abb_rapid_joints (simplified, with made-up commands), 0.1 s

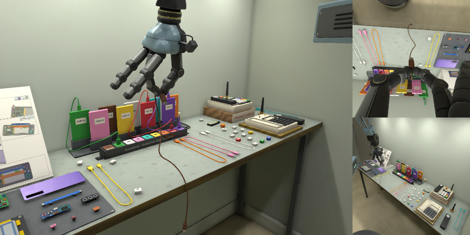R joints -82 40 -17 117 14 15 -68, 318 567 1100, 17 11 -98, -57 82 0, 1, tips 0 -12 174, 30 123 159, 0 13 178, -30 126 155. Torso joints 769. Base. Camera -398 589 1231, 95 -9 -29, -9 -100 0
MoveAbsJ [-82.3,39.9,-16.9,116.9,14.1,15.2,-68.1], v10, fine, tool0;
g_MoveTo 1.0;
Set_thumb [0.0,-11.5,173.9];
Set_index [30.3,122.6,158.9];
Set_middle [0.0,12.8,178.1];
Set_ring [-30.3,126.5,155.1];
Set_torso [769.3];
Set_base [0.0,0.0,0.0];

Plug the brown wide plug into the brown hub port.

MoveAbsJ [-83.9,47.3,-18.8,112.0,13.8,6.7,-66.0], v400, fine, tool0;
g_MoveTo 0.0;
Set_thumb [0.0,-7.9,172.3];
Set_index [30.3,125.6,155.9];
Set_middle [0.0,5.8,175.2];
